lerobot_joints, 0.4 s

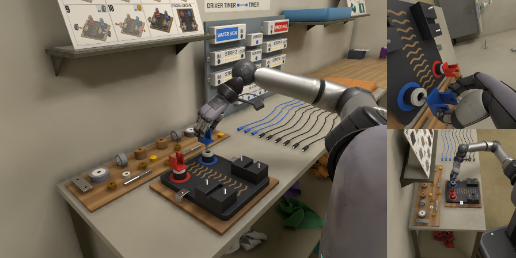R joints 123 101 72 114 -71 -66 -64, 426 -333 109, 38 -15 -91, 38 93 0, 26, tips 13 20 104, 20 59 105, 6 59 105, -8 36 46. Torso joints 702. Base. Camera 173 305 426, 38 -83 -40, -92 -40 -5
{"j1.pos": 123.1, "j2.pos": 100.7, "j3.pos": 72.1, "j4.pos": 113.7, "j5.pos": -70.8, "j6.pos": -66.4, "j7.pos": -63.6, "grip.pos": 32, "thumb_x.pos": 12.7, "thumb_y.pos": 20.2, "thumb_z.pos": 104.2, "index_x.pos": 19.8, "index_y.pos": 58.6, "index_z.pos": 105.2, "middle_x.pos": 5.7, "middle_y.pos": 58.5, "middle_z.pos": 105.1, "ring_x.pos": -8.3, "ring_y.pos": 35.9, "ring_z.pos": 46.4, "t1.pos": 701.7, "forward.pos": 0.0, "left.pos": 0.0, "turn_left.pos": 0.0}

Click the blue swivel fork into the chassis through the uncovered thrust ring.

{"j1.pos": 122.7, "j2.pos": 101.5, "j3.pos": 71.5, "j4.pos": 114.5, "j5.pos": -70.9, "j6.pos": -66.0, "j7.pos": -63.8, "grip.pos": 13, "thumb_x.pos": 14.1, "thumb_y.pos": 39.9, "thumb_z.pos": 98.5, "index_x.pos": 18.8, "index_y.pos": 49.3, "index_z.pos": 103.1, "middle_x.pos": 5.2, "middle_y.pos": 48.8, "middle_z.pos": 101.6, "ring_x.pos": -8.3, "ring_y.pos": 36.0, "ring_z.pos": 46.3, "t1.pos": 701.8, "forward.pos": -0.1, "left.pos": 0.1, "turn_left.pos": 0.0}
